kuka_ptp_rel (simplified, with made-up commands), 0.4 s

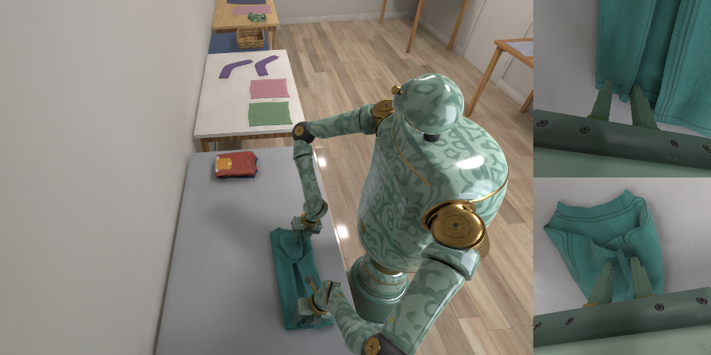R joints 71 25 -123 108 -163 73 -3, 341 -108 40, 25 1 -97, -97 0 -25, 25. L joints 62 43 -115 107 37 -67 27, 381 213 26, 42 1 -91, -91 1 -42, 25. Torso joints 447. Base. Camera 480 630 1135, -2 -71 -70, -100 6 -4

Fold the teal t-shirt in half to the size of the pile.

R: PTP_REL {A1 -0.08, A2 0.19, A3 -0.09, A4 0.83, A5 0.86, A6 0.30, A7 -0.23}
L: PTP_REL {A1 0.18, A2 0.31, A3 -0.15, A4 0.94, A5 1.29, A6 -0.56, A7 -0.28}
